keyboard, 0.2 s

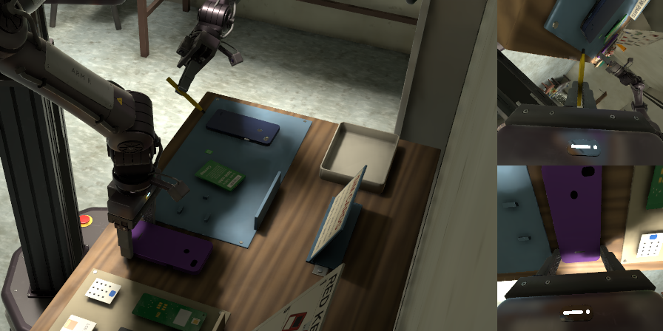R -158 941 904, -1 100 0, -36 0 -93, 75. L -106 900 1309, -30 34 -89, 43 -79 -44, 8. Base. Camera 1741, 3 65 76, 100 -4 0

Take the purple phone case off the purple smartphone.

R> a1 f5 s4 x10 L> x8
